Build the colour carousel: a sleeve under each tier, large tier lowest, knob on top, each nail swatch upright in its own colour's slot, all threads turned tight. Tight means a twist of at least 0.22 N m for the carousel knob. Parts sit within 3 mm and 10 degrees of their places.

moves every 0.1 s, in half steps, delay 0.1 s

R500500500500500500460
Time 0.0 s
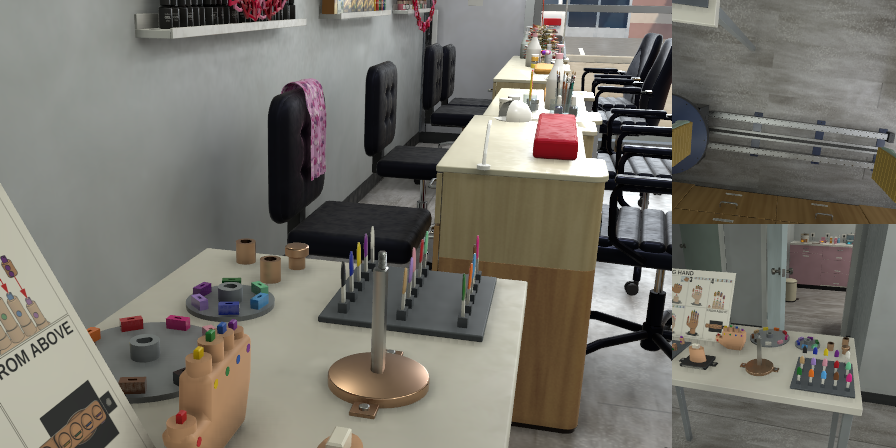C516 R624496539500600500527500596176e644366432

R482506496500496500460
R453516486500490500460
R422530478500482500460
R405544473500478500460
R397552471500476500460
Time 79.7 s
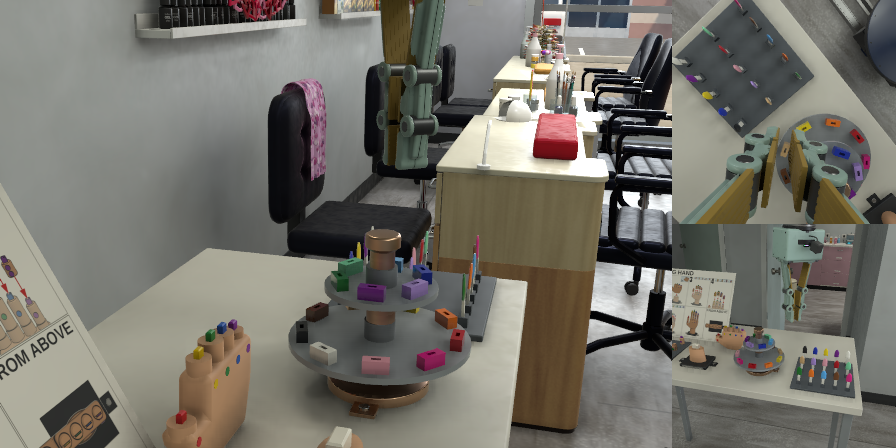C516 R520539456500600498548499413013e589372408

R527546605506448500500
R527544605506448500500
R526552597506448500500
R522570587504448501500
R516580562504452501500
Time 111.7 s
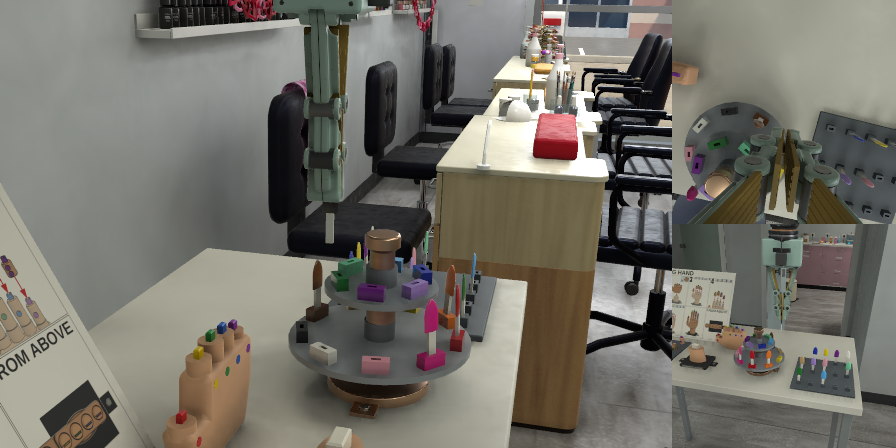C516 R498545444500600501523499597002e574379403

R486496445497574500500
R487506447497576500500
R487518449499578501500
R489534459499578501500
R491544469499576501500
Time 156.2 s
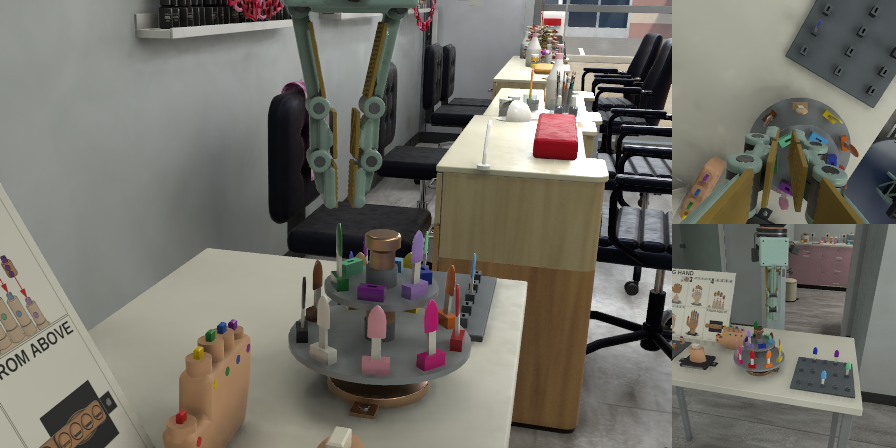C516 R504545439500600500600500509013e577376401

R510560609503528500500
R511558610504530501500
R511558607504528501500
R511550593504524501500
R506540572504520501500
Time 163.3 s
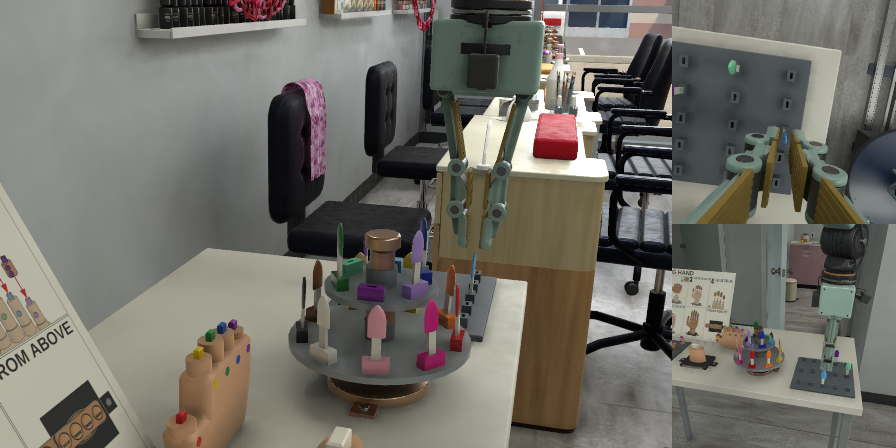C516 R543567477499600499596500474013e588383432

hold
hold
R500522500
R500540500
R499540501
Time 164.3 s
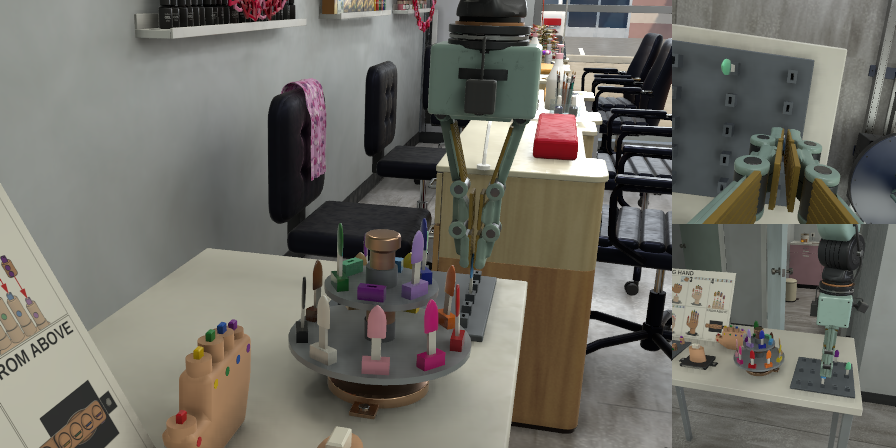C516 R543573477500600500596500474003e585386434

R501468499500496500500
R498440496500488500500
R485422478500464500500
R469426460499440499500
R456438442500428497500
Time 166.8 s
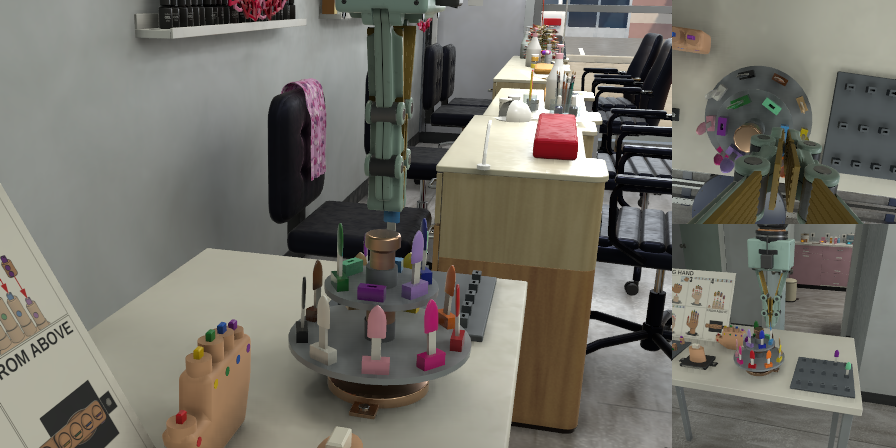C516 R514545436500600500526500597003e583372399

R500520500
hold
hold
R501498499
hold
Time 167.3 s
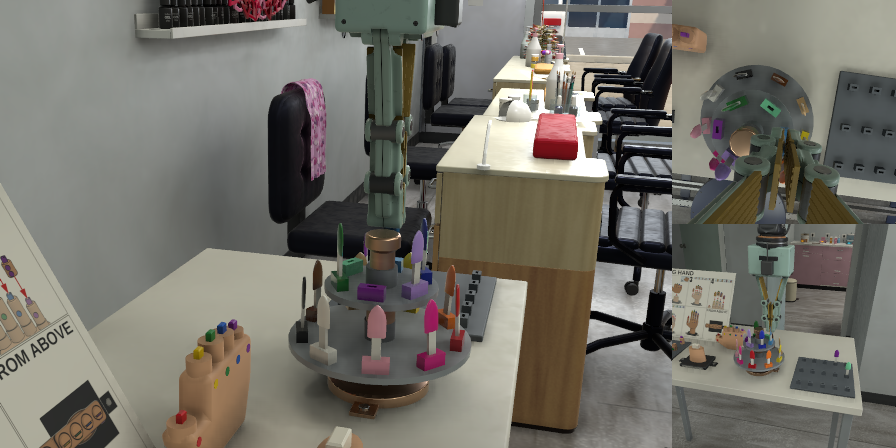C516 R514549436500600500526500597003e581374401

R500502500500500500510
R500500500500500500507
hold
hold
R500494500500502500500
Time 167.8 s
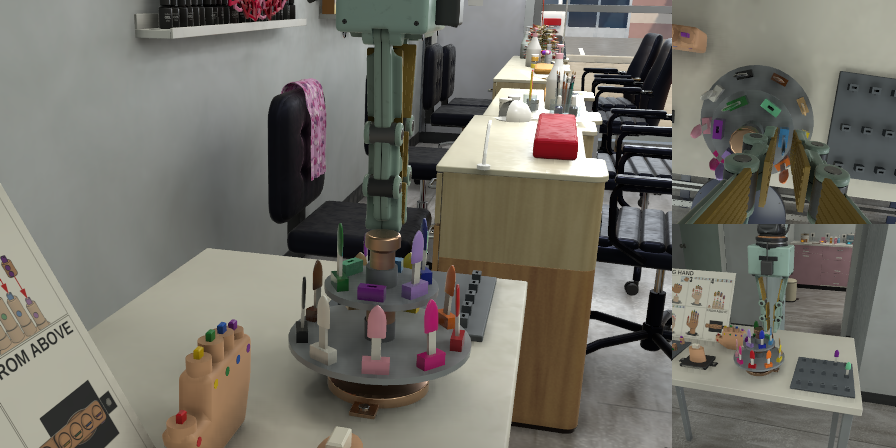C516 R514549436500600500526500597016e581374400

R501470501500508500500
R502442507500518500500
R509440534500536500500
R516462565499552499500
R525498590499560499500
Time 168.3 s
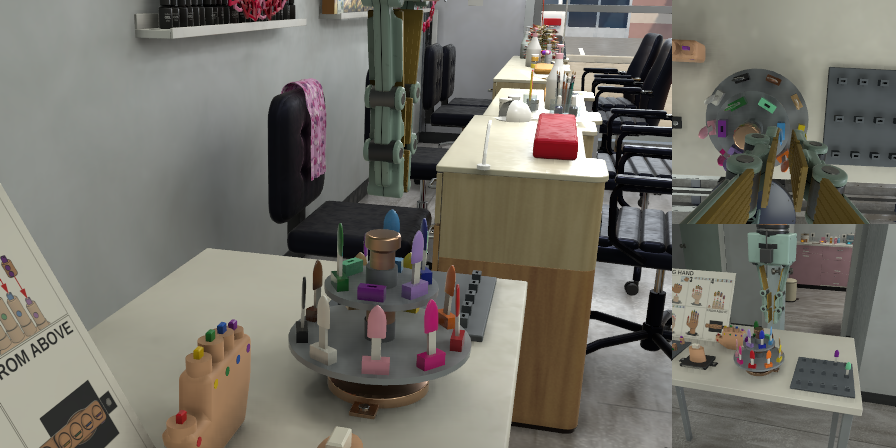C516 R515540438499600501539500592013e587370399

R526526600499562499500
R528542604501562499500
R528544604501562499500
R529542603503562500500
R529542603504562498500
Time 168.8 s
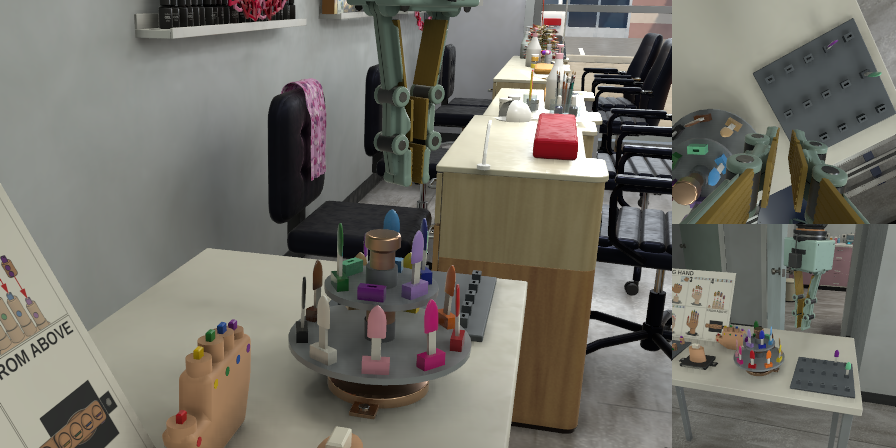C516 R521545463500600498581501558013e587375414

R528544604504562498500
R528542604506562500500
R528542604506560500500
R528544596506560500500
R519552573504552498500
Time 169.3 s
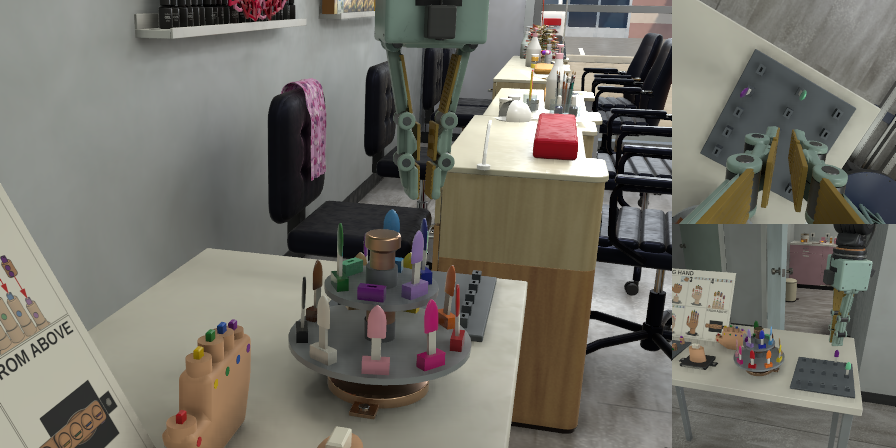C516 R529555489500600498600500507013e586385433

R512556545504542498500
R505544521506526500500
R502526507506514500500
R500510500504506501500
hold
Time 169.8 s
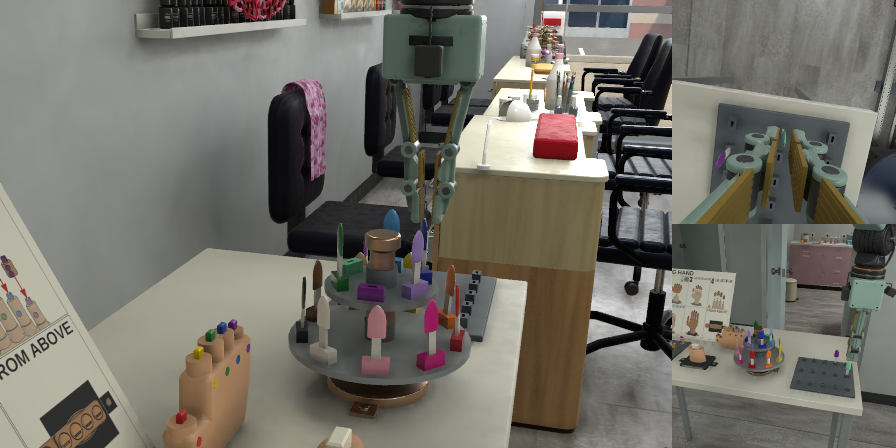C516 R532566500500600499597499474013e583393443

hold
hold
R500524500
R500542500
R499540501
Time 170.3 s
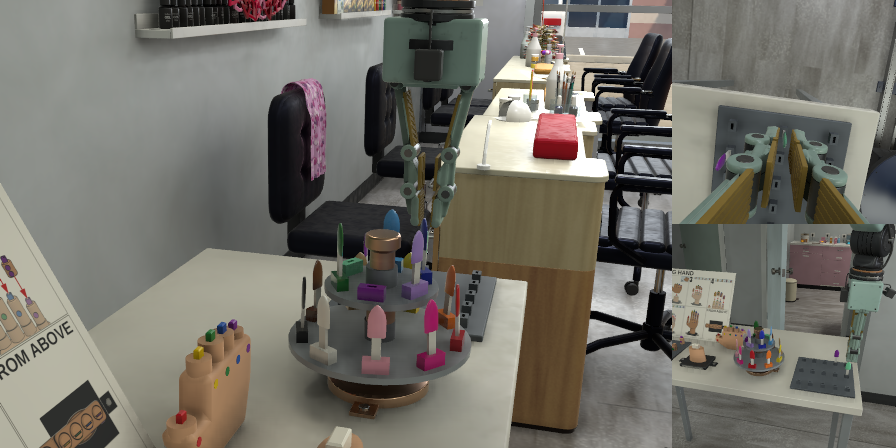C516 R532568500500600500596500473013e583393443

R500516500500500500487
hold
R500500500
hold
hold
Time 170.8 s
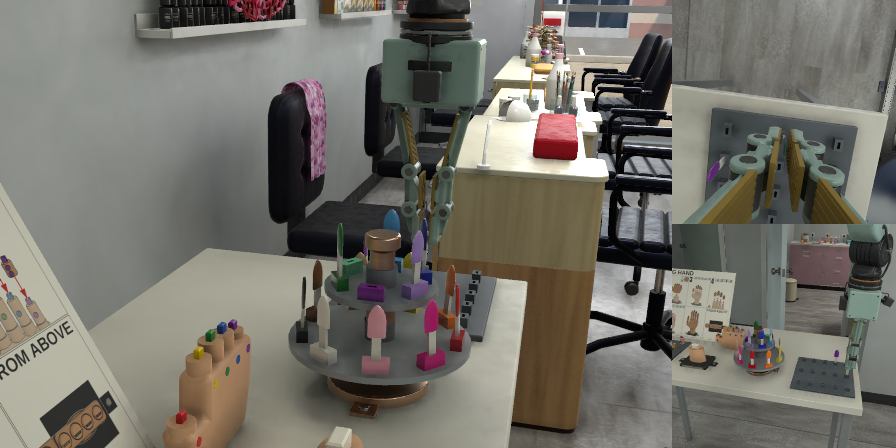C516 R532573500500600500596500473003e581396445

hold
R500496500500498500500
R500470497500494500500
R497442489500484500500
R486438465500460500500
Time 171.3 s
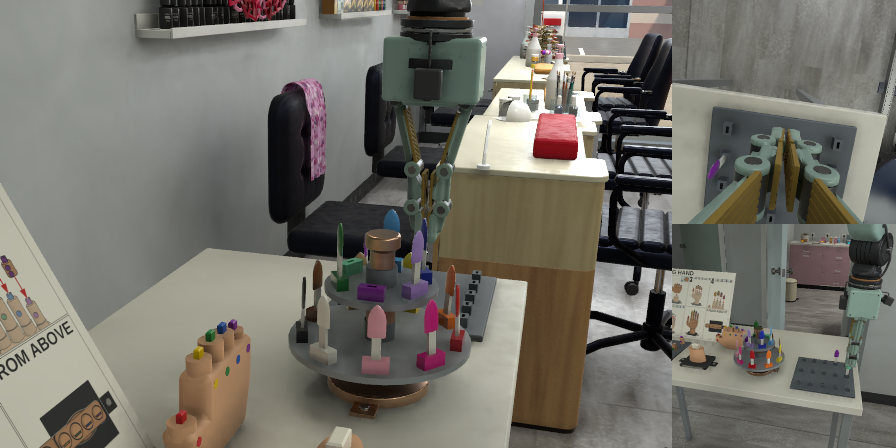C516 R532571500500600500597500475002e582395444

R476456441500434500500
R470472427500420497500
R470470421499418499500
R470472424497420497500
R470472424496418499500
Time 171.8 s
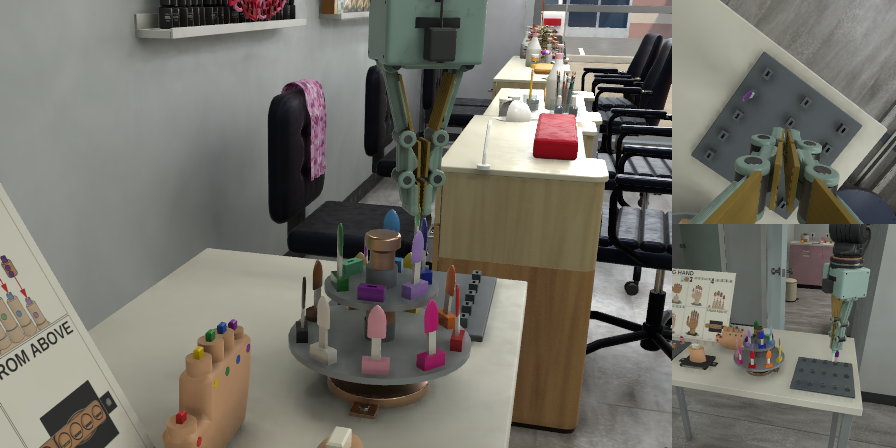C516 R526559486500600502595500530002e582386431

R470472424497418500500
R470470424497420500500
R473470424497420500500
R470472424496420499500
R470470424496418499500
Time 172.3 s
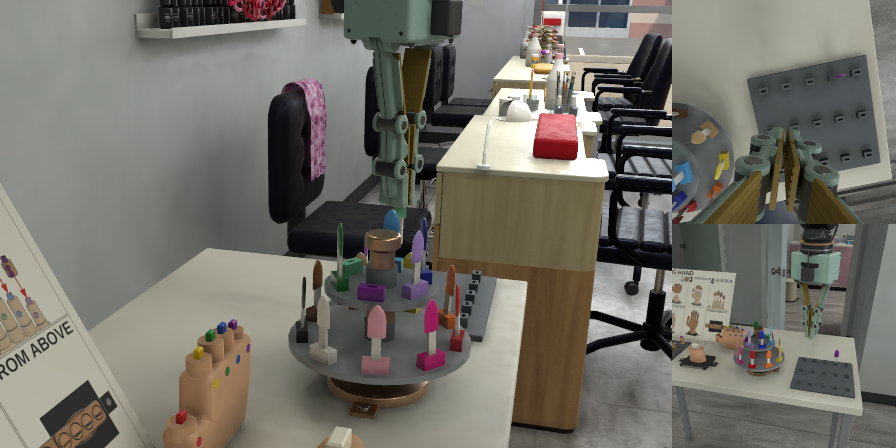C516 R518552466500600502550498586002e581379417

R470470424497418500500
R470472424497420500500
R470472424497420500500
R470472424496418499500
R470474427496420499500
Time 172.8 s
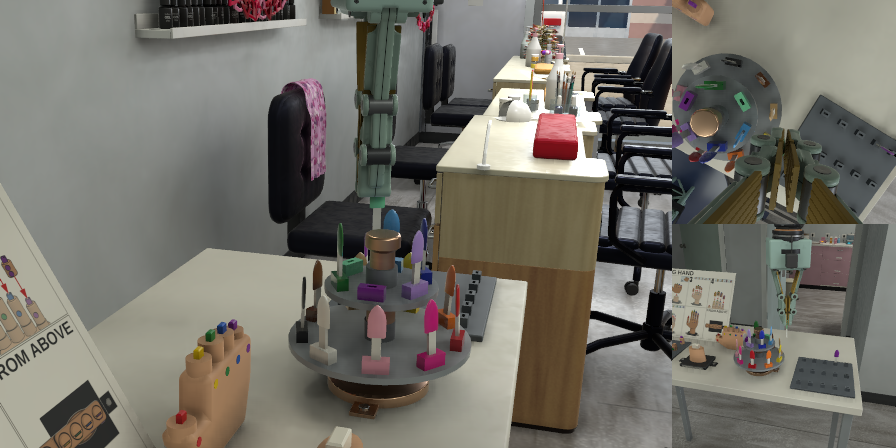C516 R510544446500600502479498598002e581375404

R473488438497432500500
R480506451497446500500
R489516473497468500500
R496514490497484500500
R500508500
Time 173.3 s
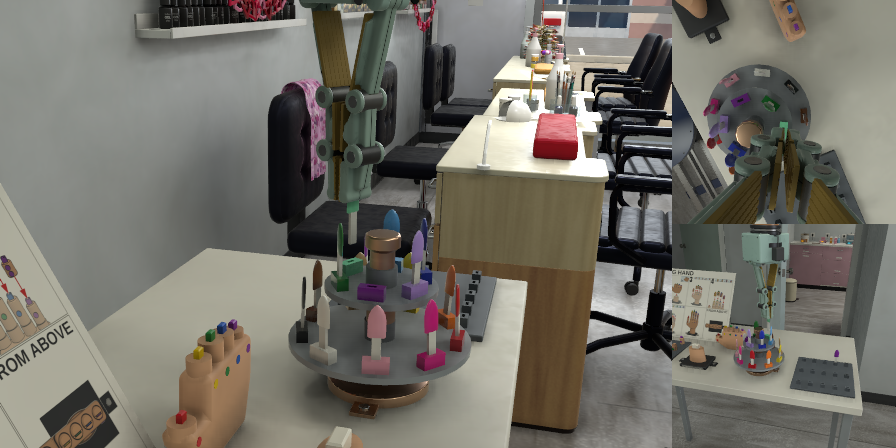C516 R504542432501600501431500572002e579374396

hold
hold
hold
R500506500
R500514500
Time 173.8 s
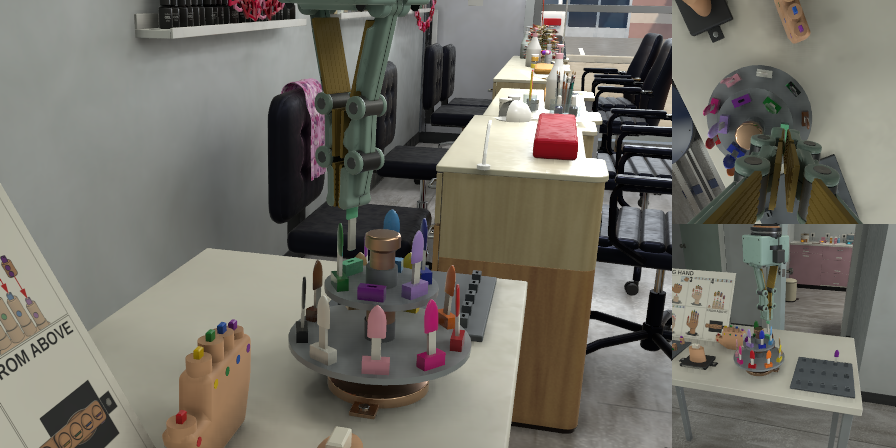C516 R505543432500600500429500571002e579374397

R499518501
R499518501
R500518500
R501520499
R501514499
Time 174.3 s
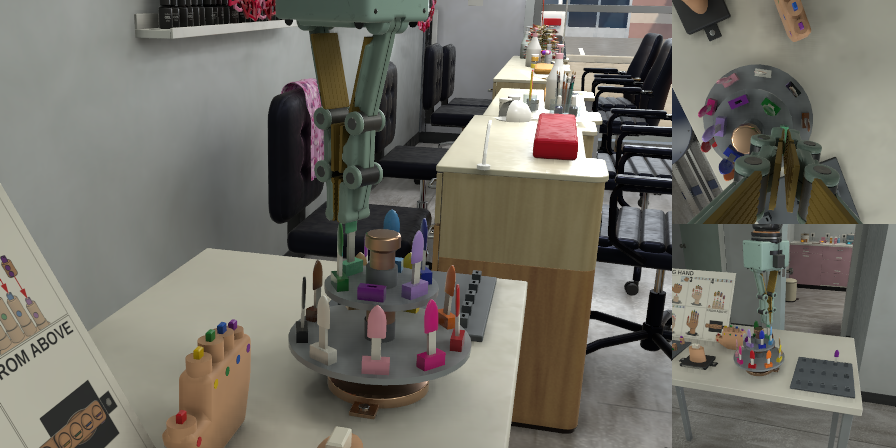C516 R504547432501600500430500571002e576376398

hold
hold
hold
R500500500499500501510
R500500500500500500507
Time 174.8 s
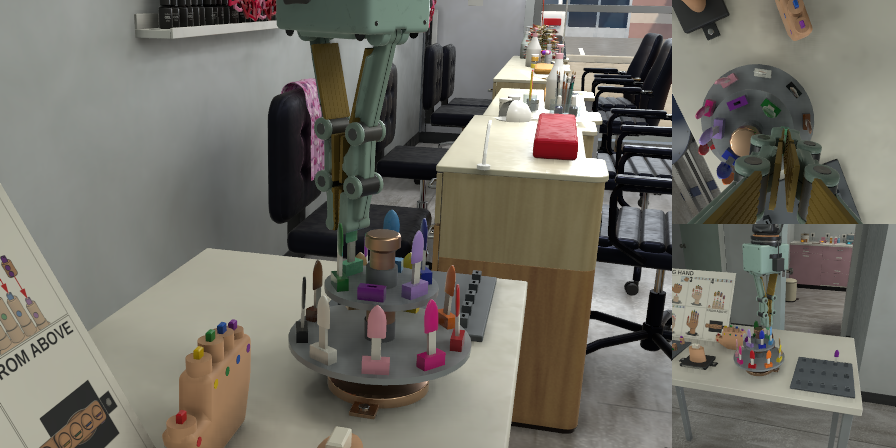C516 R504549432500600500430500571002e575376398

hold
R499500499500500500500
R499482501
R500450503500496500500
R503438523500490500500
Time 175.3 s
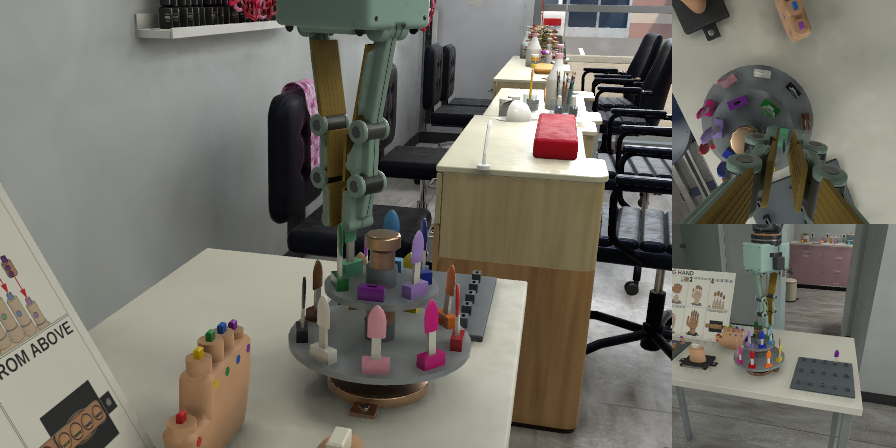C516 R504547432500600500429500571013e576376398

R507456556500482500500
R509496589499478499500
R511532602499476499500
R512552606500476500500
R514558607503476500500
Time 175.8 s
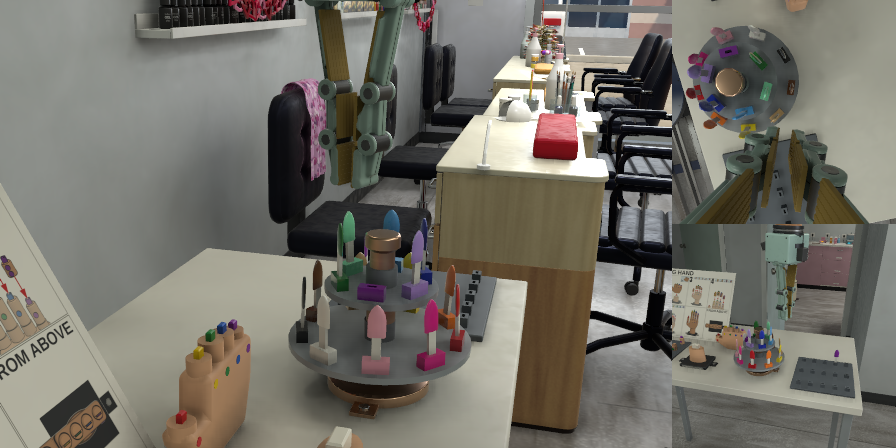C516 R506543450500600499418501557013e580376405

R512556609503476500500
R512556609504476501500
R512556609504476501500
R514554607504476501500
R511552599504478501500
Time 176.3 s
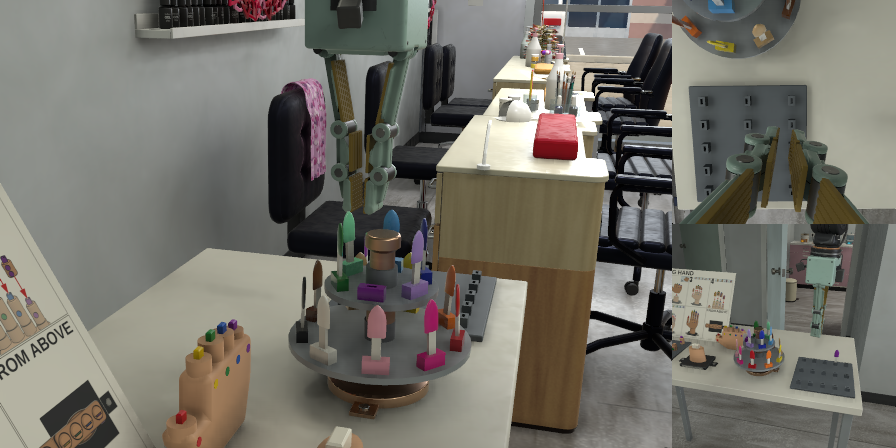C516 R510557477500600498408501538013e575388425

R509546583504482501500
R507534556504488501500
R504524531506492500500
R503514511
R500506503
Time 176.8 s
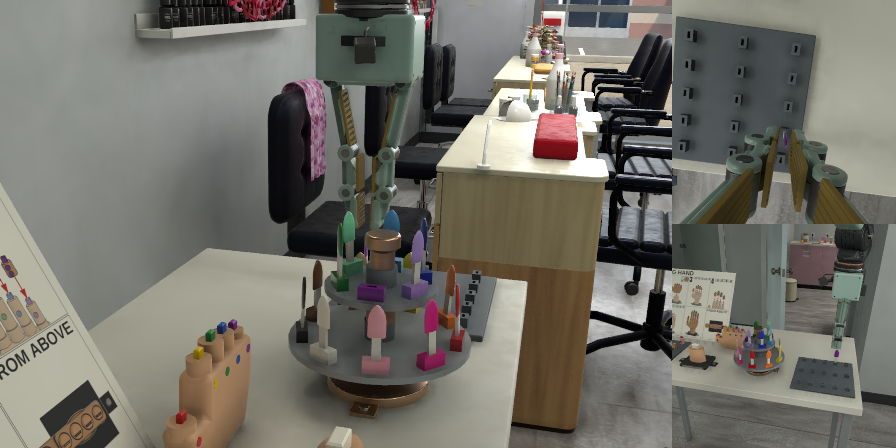C516 R512566493501600498404501526013e572397438

R500502500
R499500499501500501500
hold
R500500500
R500514500
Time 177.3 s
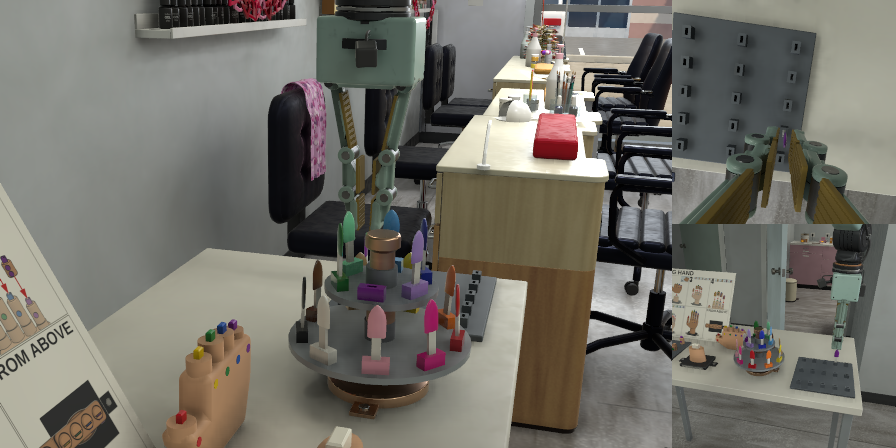C516 R512567493500600500403500526013e572397438

R500534500
R499540499
R499528499
R500508500501500501487
hold
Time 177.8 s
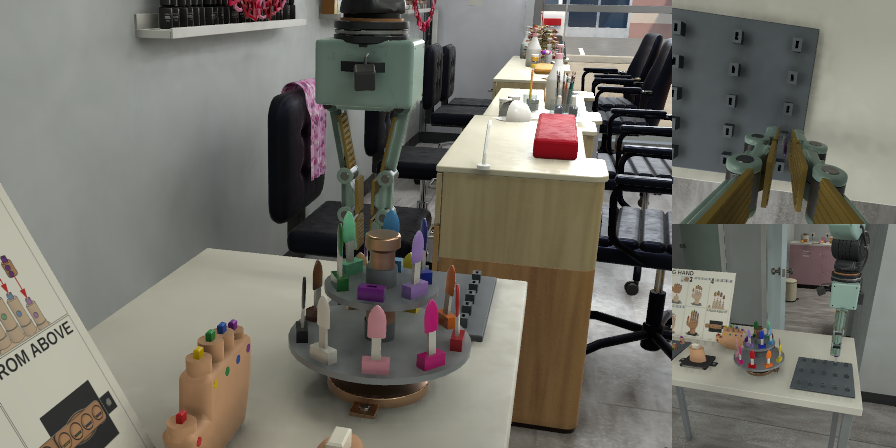C516 R511573493500600500404500526013e569401440

hold
hold
hold
hold
R500482500500502500500
R500450497500506500500
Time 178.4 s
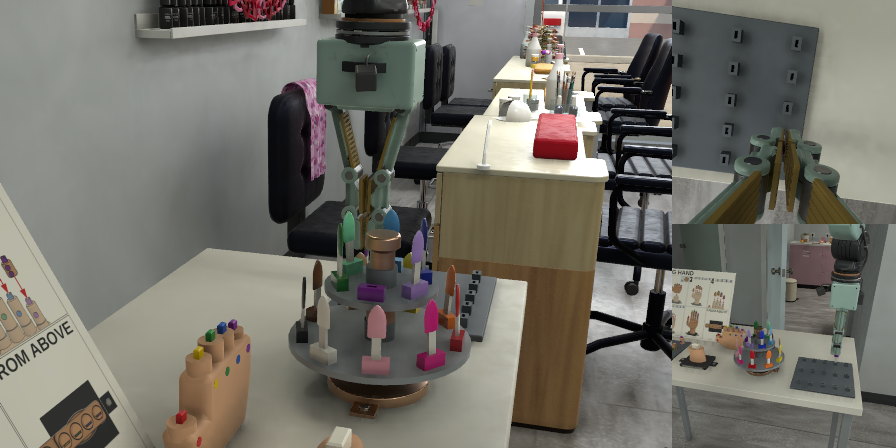C516 R511573493500600500404500526003e570400440

R501422476499518499500
R499418443499536499500
R497424414499550499500
R496430400499554499500
R496434397497556497500
